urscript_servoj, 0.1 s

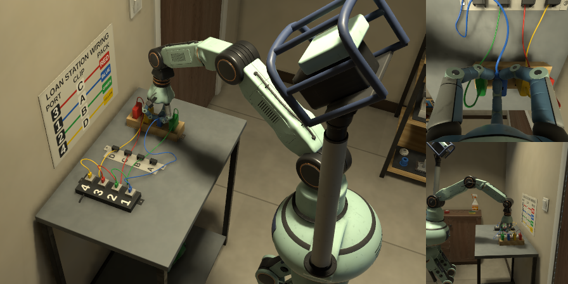R joints 21 50 66 12 62 4, 580 -196 95, 0 15 -99, 86 -51 -8, 10, tips 0 -13 132, 12 7 132, -11 7 132. Torso joints 290. Base. Camera -50 1118 1435, 22 -68 -70, -93 -36 5
servoj([0.3735, 0.8684, 1.1457, 0.2043, 1.0801, 0.0653])
rq_move(236)
set_thumb([0.000, -0.013, 0.132])
set_index([0.012, 0.007, 0.132])
set_middle([-0.011, 0.007, 0.132])
set_torso([0.290])
set_base([0.000, 0.000, 0.0000])

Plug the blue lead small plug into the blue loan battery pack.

servoj([0.3694, 0.9087, 1.0873, 0.2023, 1.0963, 0.0729])
rq_move(243)
set_thumb([0.000, -0.012, 0.131])
set_index([0.009, 0.004, 0.130])
set_middle([-0.010, 0.007, 0.131])
